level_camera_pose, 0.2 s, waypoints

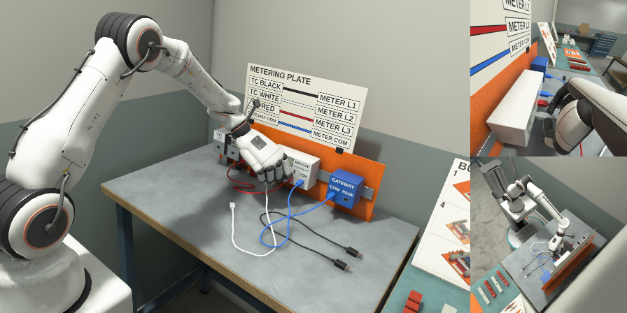R 174 519 973, 32 90 28, 66 0 -76, 1, tips 24 50 154, 26 81 157, 9 64 89, -14 61 79, -31 59 72. Base. Camera 596, 3 42 91, 100 -8 0
R543630493532590528566500424001t500500500i500500500m500500500r500500500l500500500 B500500500

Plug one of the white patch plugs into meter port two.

R544630494532590529565501424001t502510495i502489495m500499500r499499500l501500500
